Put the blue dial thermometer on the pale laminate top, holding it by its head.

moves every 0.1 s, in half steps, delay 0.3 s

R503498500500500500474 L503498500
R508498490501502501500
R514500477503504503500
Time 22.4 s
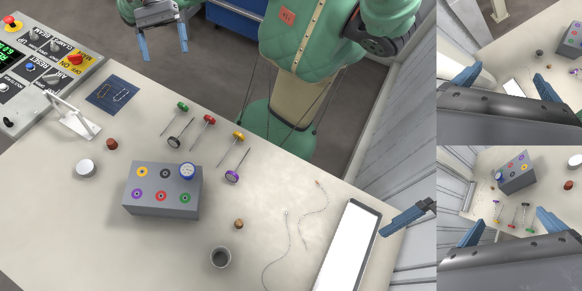C561 R463638395518564426407535507110e412689515 L573614259437567461474528592110e563520383

R523504454507510507500
R533508432509514510500
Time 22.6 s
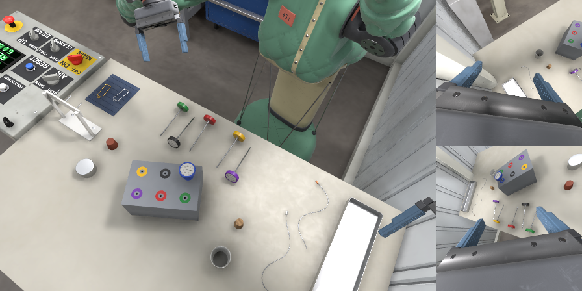C561 R463638395518564426407535507100e412689515 L573614259437567461474528592110e562520383

R542510416511518512500
R544514406512520513500
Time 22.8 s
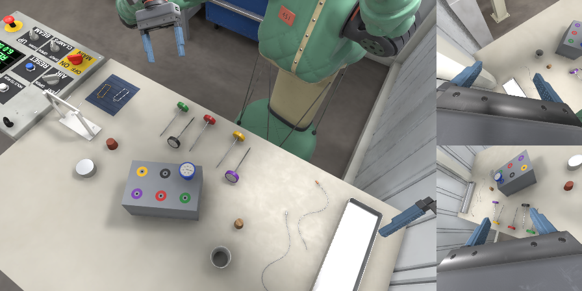C561 R464638392516566426406534509084e411689512 L573614259437567461474529592110e562520383

R543516404512522513500 L504498502
R543516404513522515500
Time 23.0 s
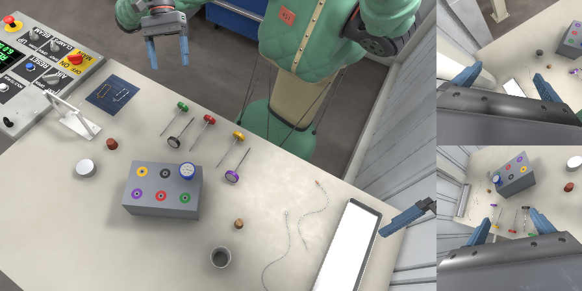C561 R468640384509569428406529516084e410687503 L573614259437567461474529592110e562520383

R541520406513520515500e507444388
R542522403512520513500e501412402
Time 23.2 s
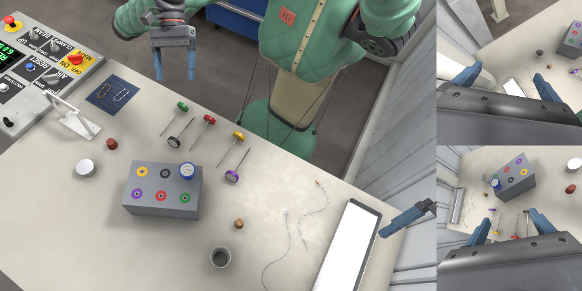C561 R472642374501572431406524524084e410684488 L573614259437567461474528592110e562520383

R536524408512522513500e496390418
R533530405512522513500e504394415
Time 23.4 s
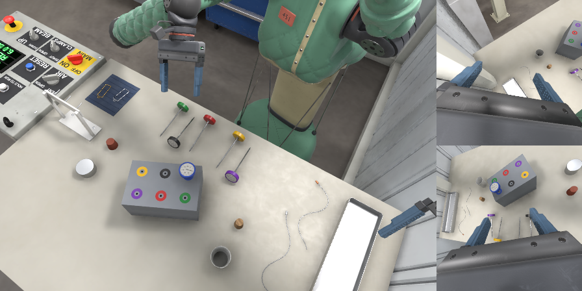C561 R476644365492575435407518532084e412681475 L573614259437567461474529592110e562520383

R526534409511518512500e512406424 L501496501
R518538416508514509500e520450433
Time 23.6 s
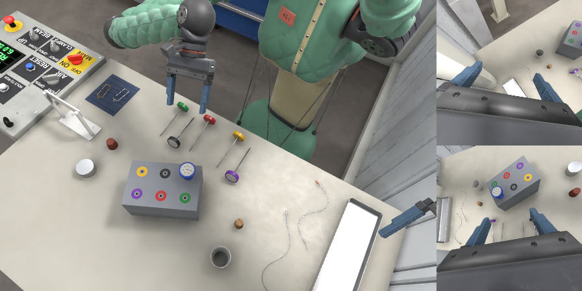C561 R480646355484578439409512539084e412672464 L573614259437567461474528592110e562520383

R509540430507510507500e524484443
R503540446504506504500
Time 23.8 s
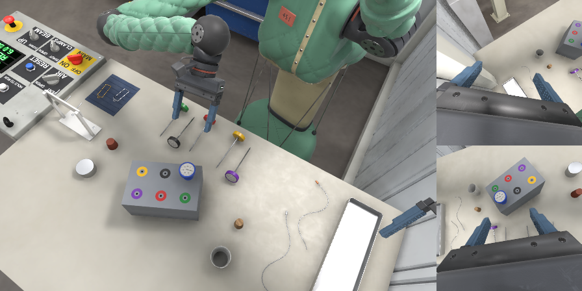C561 R483650345476579444412506547084e412660454 L573614259437567461474528592110e562520383

R496530466
R495524480
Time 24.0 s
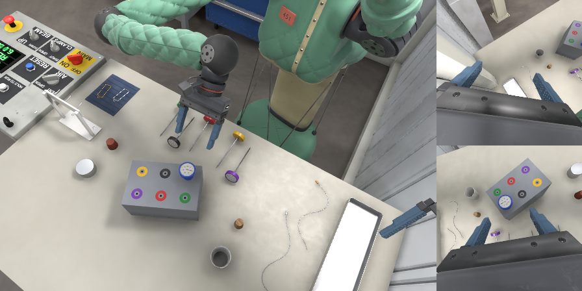C561 R484654336470580448414501551084e414652447 L573614259437567461474528592110e562519383

R495512491
hold
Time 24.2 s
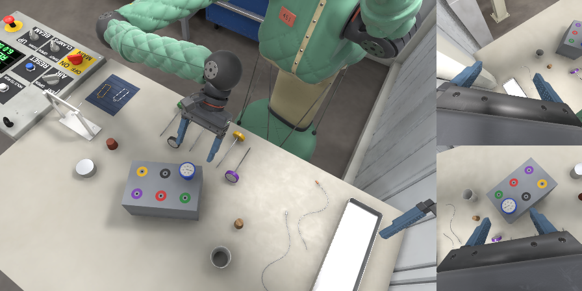C561 R484658331468580450415499553084e416653442 L573614258437567462474528592110e562520383

hold
hold
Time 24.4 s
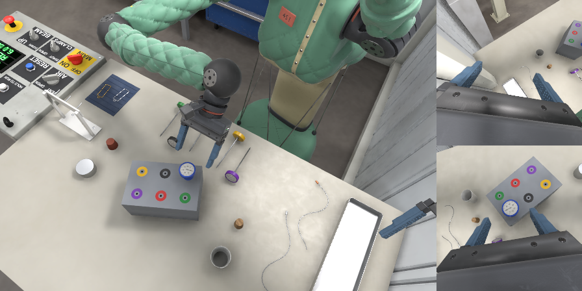C561 R484661329468580449415500553084e417654441 L573614258437567461474528592110e562520384

hold
hold
R500494506
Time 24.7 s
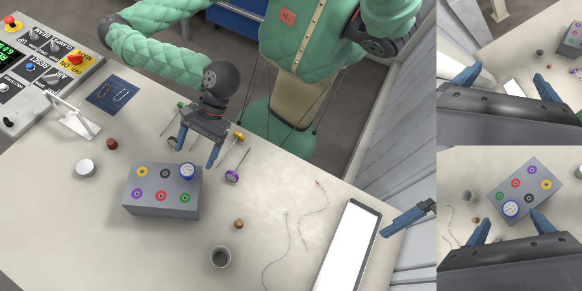C561 R484661329468580449415500553084e417655441 L573614259437567461474528592110e563520383

hold
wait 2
R492512494
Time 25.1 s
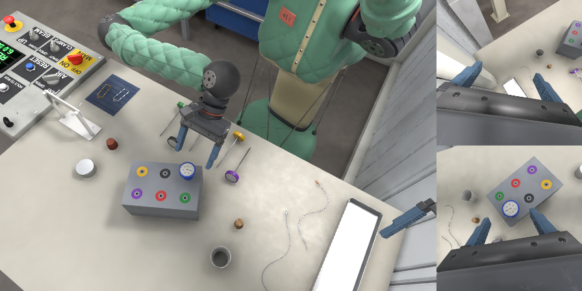C561 R484661329468580449415500553084e417655442 L573614258437567461474528592110e563520383

R484528485500502500490
R480542478
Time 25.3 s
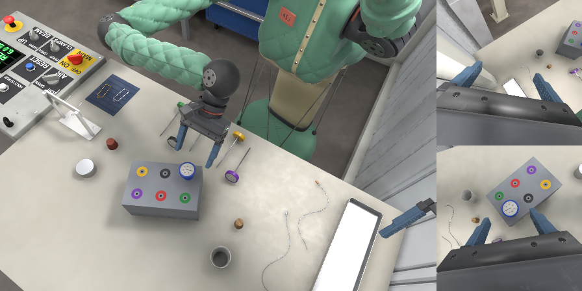C561 R483661329468580449415500553084e417654442 L573614259437567461474528592110e562520383

R480542475500500500476
R484536479
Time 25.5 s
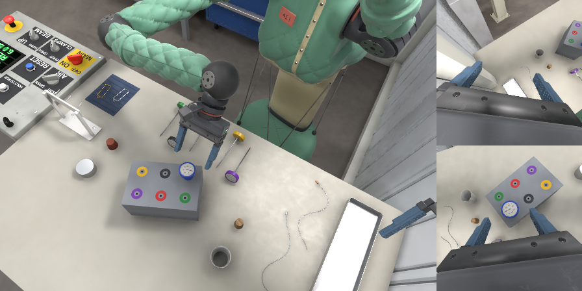C561 R482663328468580449415500553084e417655442 L573614259437567461474528592110e562520383

R489520488
R496506496
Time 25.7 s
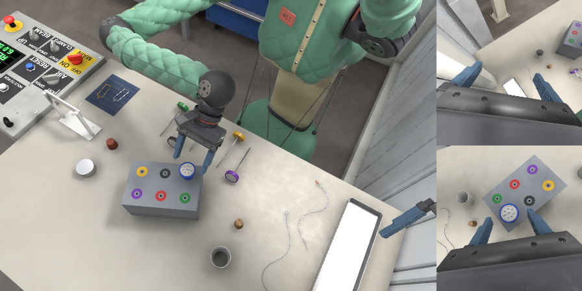C561 R480667325468580450415500553064e417657442 L573614259437567461474528592110e562520383

hold
hold
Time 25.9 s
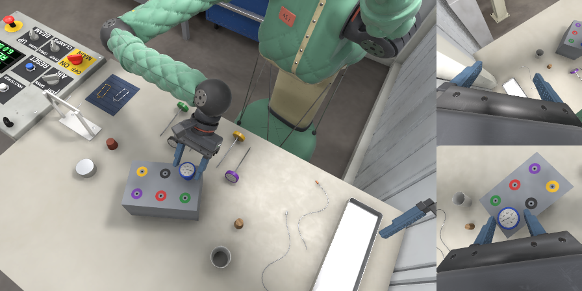C561 R479671323468580450415500553060e418659443 L573614258437567461474528592110e562520383

R501496504500500500460
R500496503500500500460
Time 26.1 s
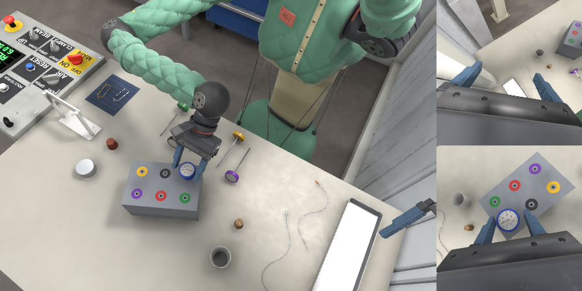C561 R478672323468580450415500553060e418660443 L573614259437567461474528592110e562520384

R500496503499500499460
R501498501499500499460
R500498503500500500460
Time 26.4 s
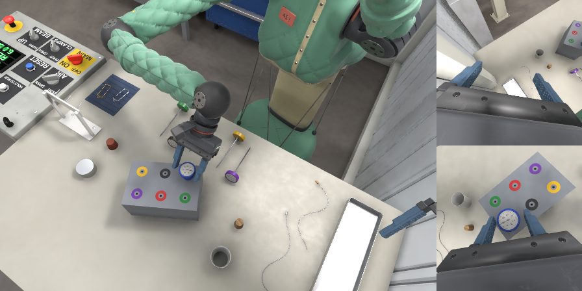C561 R478672323468580450415500553060e418660443 L573614259437567461474528592110e562520383

R500498503500500500490
R500498503500500500490
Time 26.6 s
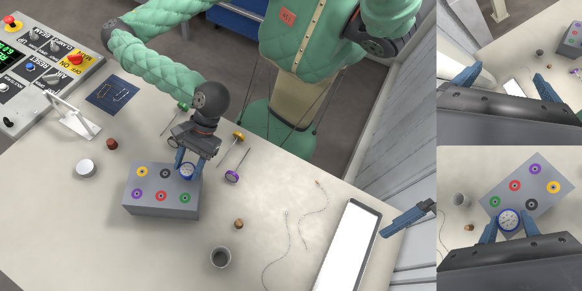C561 R478671323468580449415500553044e418660443 L573614259437567461474528592110e562520383

R500498503500500500490
hold
hold
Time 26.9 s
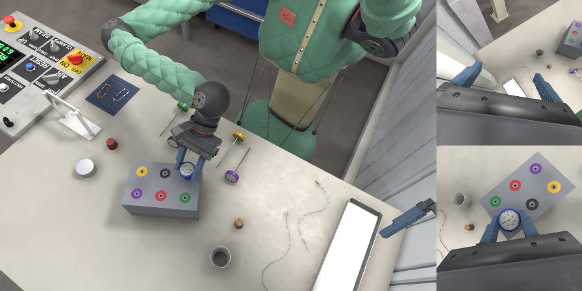C561 R478671323469580449415500553044e418660443 L573614259437567461474528592110e562520383

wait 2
R500480503
R500460503
R500428503
R501408504
R501394504
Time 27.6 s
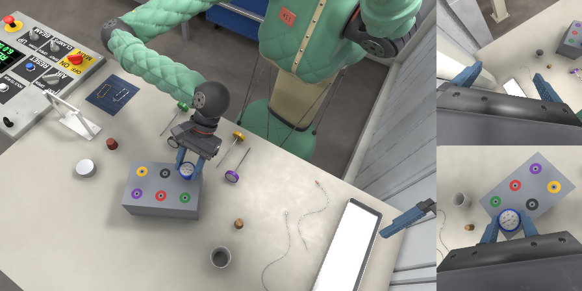C561 R478671323469580449415500553044e418660443 L573614258437567461474528592110e562520383

R500398503
R501412501
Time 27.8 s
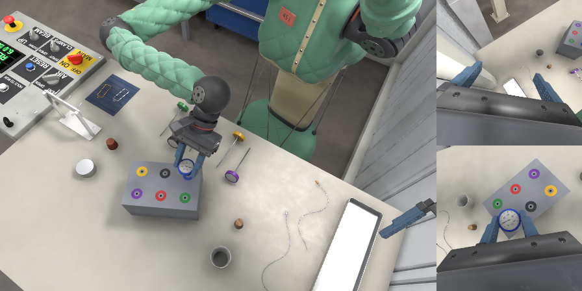C561 R478665323469580449415500553044e418656441 L573614258437567461474528592110e562520383

R501438501
R501464501
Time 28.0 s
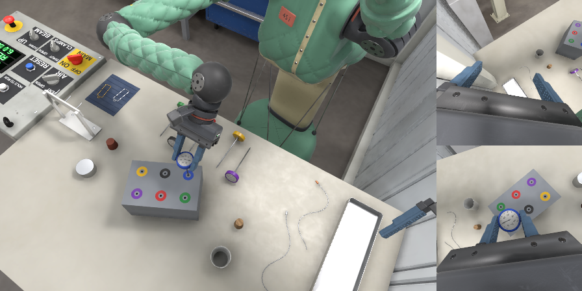C561 R478654323469580449415500553044e418651440 L573614259437567461474528592110e562520384

hold
hold
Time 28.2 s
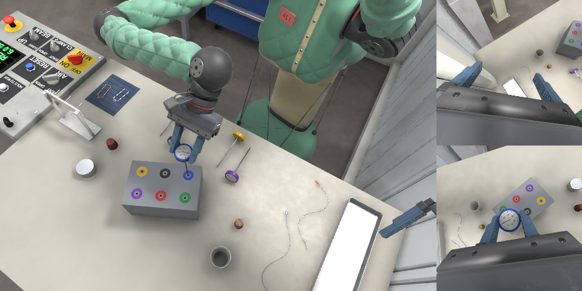C561 R478645323468580450415500553044e418646438 L573614259437567461474528592110e562520384

hold
R510496505503492506500
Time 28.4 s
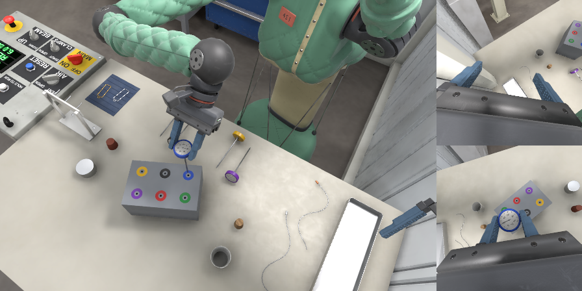C561 R478641323469580450415500553044e418643437 L573614259437567461474528592110e562520383

R524496508506480513500
R542494511512466522500
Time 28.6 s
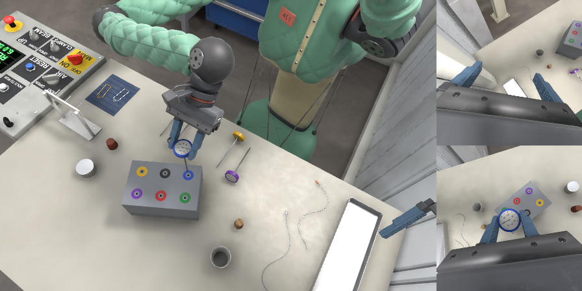C561 R478641323468580450415500553044e418643437 L573614258437567461474528592110e562520383

R557496513517454531500
R572498513521442538500
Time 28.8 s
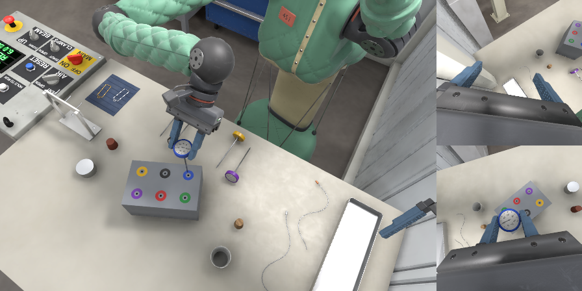C561 R479641323468580450414498551044e418643437 L573614258437567461474528592110e562520383

R584502515525432545500
R590506516526426549500
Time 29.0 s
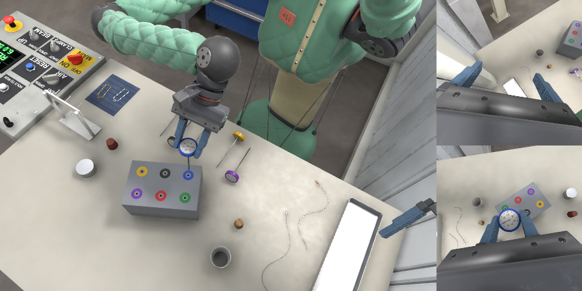C561 R483641324468580449409490541044e419640436 L573614259437567461474528592110e562520384

R588510517526428549500
R587514518526428549500
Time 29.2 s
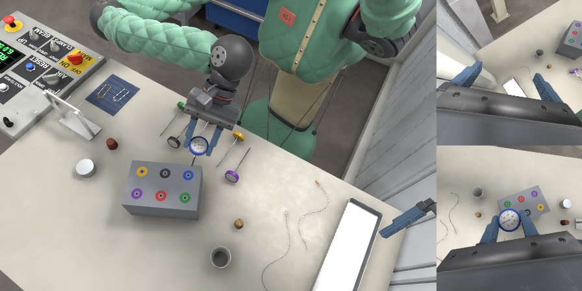C561 R489641325468579449406476522044e420635434 L573614259437567461474528592110e562520384

R587518518527428551500
R584526518529428552500
